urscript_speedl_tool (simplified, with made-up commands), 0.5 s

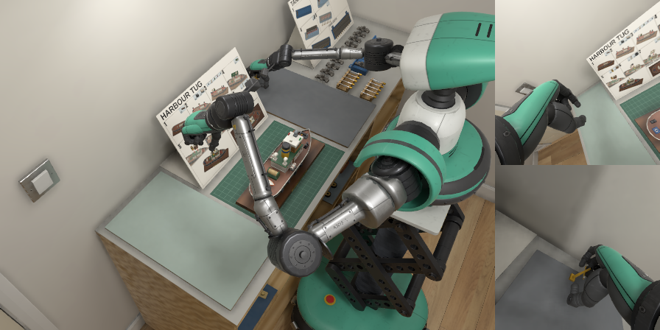R 35 1132 1363, -7 100 5, -79 -9 61, 23, tips 16 20 106, 16 73 108, 7 44 74, -10 40 66, -21 39 60. L -104 790 719, 1 100 0, 84 -1 -54, 9, tips 15 -30 124, 15 -64 125, 6 -43 74, -10 -40 66, -22 -39 59. Base. Camera 1155, 0 77 64, 100 0 0

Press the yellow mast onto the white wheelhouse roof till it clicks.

right: speedl(in_tool([0.000, -0.002, 0.012, -0.01, 0.01, 0.00]), a=5)
right: rq_move(208)
right: set_thumb([0.002, 0.008, 0.001])
right: set_index([0.002, -0.009, 0.000])
right: set_middle([0.000, 0.000, 0.000])
right: set_ring([0.000, 0.000, 0.000])
right: set_little([0.000, 0.000, 0.000])
left: speedl(in_tool([0.000, 0.000, 0.000, 0.00, 0.00, 0.00]), a=5)
left: rq_move(230)
left: set_thumb([0.000, 0.000, 0.000])
left: set_index([0.000, 0.000, 0.000])
left: set_middle([0.000, 0.000, 0.000])
left: set_ring([0.000, 0.000, 0.000])
left: set_little([0.000, 0.000, 0.000])
set_base([0.000, 0.000, 0.000])
